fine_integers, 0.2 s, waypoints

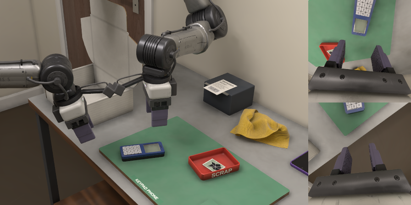R 253 -154 103, 13 27 -95, 90 -44 0, 40. L 333 8 129, 0 0 -100, -90 45 0, 59. Base. Camera 1031 -547 680, -68 53 -50, 62 79 0
25291,-15435,10274,-25138,-15584,-3863,4024,33291,779,12915,-16523,26690,7,5873,0,0,0

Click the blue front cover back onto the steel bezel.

25289,-15472,10273,-25142,-15587,-3858,4023,33371,923,13218,-16514,26693,43,5873,-1,1,-1
